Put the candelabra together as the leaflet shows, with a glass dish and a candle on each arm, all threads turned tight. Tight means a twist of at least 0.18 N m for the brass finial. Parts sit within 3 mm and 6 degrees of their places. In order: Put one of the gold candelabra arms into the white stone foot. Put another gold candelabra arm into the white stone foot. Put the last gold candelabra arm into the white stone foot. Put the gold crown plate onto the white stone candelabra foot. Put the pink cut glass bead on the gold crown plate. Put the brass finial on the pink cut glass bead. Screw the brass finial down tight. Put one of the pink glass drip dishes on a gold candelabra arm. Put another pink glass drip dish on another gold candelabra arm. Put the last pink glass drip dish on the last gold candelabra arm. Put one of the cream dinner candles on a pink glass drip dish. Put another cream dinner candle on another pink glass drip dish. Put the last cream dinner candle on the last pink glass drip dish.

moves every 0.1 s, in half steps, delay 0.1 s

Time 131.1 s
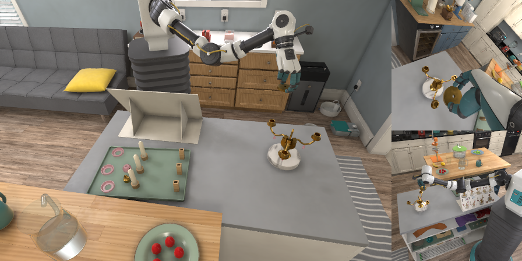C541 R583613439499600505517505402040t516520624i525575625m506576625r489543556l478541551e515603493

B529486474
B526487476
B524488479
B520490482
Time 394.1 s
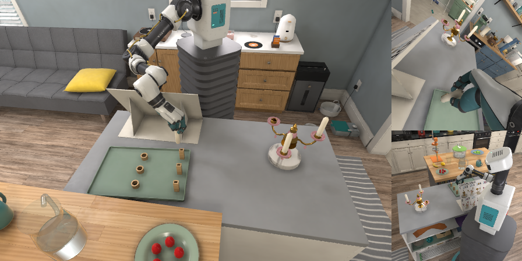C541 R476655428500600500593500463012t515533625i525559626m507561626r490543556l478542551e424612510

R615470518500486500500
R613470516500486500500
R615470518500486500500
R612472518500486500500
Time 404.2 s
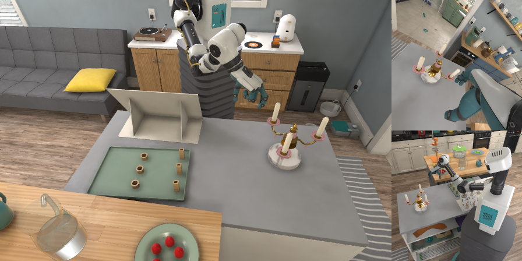C541 R542615419500600500590500457075t515501625i524592626m507591625r490540566l479540559e503613488

hold
hold
hold
hold
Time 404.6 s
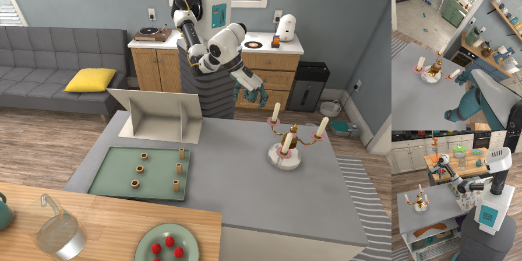C541 R542615419500600500590500457075t515501625i524592626m507591625r490540566l479540559e503613488

done
